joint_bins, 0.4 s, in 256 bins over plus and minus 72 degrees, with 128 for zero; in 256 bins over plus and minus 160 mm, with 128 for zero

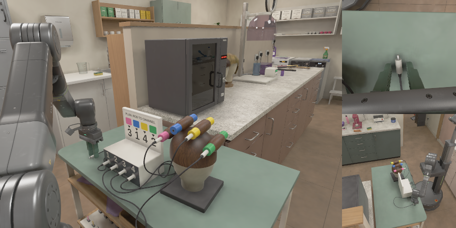R joints -59 62 67 0 51 -128, 432 486 836, 0 0 -100, -11 99 0, 28. Torso joints 497. Base. Camera 37 -359 1327, 70 63 -34, 67 -75 -3

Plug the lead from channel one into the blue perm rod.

128 128 128 128 128 128 0 128 128 128 128
